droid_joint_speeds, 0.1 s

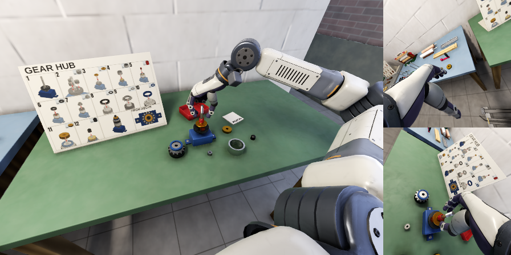R joints 121 85 -104 117 105 -67 -7, 455 -334 977, 0 0 -100, 77 64 0, 29, tips 15 25 124, 23 69 125, 6 69 125, -10 40 66, -21 39 60. L joints -49 83 95 110 93 -99 13, 376 499 1090, 0 0 -100, -100 0 0, 96, tips 15 12 123, 21 -106 124, 4 -106 125, -13 -107 122, -28 -104 102. Torso joints 571. Base. Head -36 41. Camera 119 -50 1291, 62 -44 -65, -58 -81 0

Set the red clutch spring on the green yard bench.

[-0.08, 0.04, -0.03, 0.03, -0.05, 0.09, -0.03, 0.79, 0.000, 0.025, 0.000, 0.000, -0.025, 0.000, 0.000, -0.021, 0.000, 0.000, 0.000, 0.000, 0.000, 0.000, 0.000, 0.00, 0.01, 0.00, 0.01, 0.00, -0.01, 0.01, 0.00, 0.000, 0.000, 0.000, 0.000, 0.000, 0.000, 0.000, 0.000, 0.000, 0.000, 0.000, 0.000, 0.000, 0.000, 0.000, 0.000, 0.000, 0.000, 0.00, 0.00, 0.00]
